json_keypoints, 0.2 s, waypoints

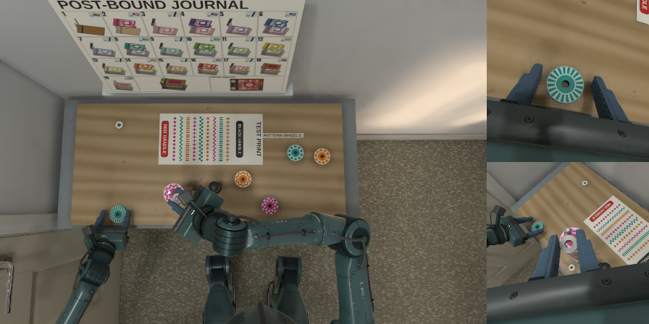R 439 197 331, 38 61 -70, 85 -53 -1, 23. L 399 437 48, 72 0 -69, 0 -100 0, 67. Base. Camera 411 47 1185, 13 -1 -99, -1 -100 1
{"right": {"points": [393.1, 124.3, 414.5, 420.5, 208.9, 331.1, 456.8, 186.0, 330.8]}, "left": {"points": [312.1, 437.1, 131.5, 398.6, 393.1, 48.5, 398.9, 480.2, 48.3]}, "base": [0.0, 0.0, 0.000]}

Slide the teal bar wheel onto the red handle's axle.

{"right": {"points": [403.3, 139.2, 414.5, 440.2, 217.8, 331.0, 457.4, 206.9, 330.9]}, "left": {"points": [312.1, 437.5, 121.5, 398.3, 393.1, 38.4, 399.2, 480.2, 38.5]}, "base": [0.6, 0.0, 0.000]}
